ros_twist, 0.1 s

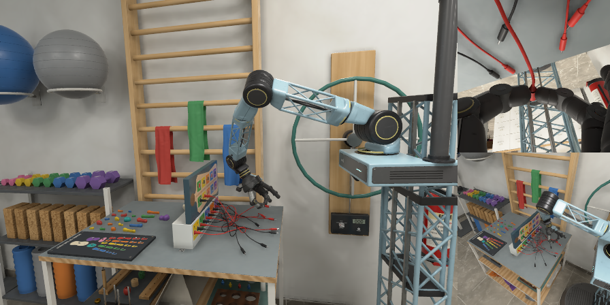R 511 -214 903, -51 15 -85, -49 -86 15, 4, tips 0 -16 158, 30 98 175, 0 12 160, -30 99 175. Camera 542 1211 1394, 10 -98 -15, -99 -10 -4

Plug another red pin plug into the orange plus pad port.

twist: {linear: {x: 0.050, y: 0.022, z: 0.058}, angular: {x: -0.11, y: 0.05, z: -1.29}}
gripper: {position: 0.000}
thumb: {thumb_x: 0.000, thumb_y: 0.010, thumb_z: -0.010}
index: {index_x: 0.000, index_y: 0.000, index_z: 0.000}
middle: {middle_x: 0.000, middle_y: -0.010, middle_z: 0.000}
ring: {ring_x: 0.000, ring_y: 0.000, ring_z: 0.000}
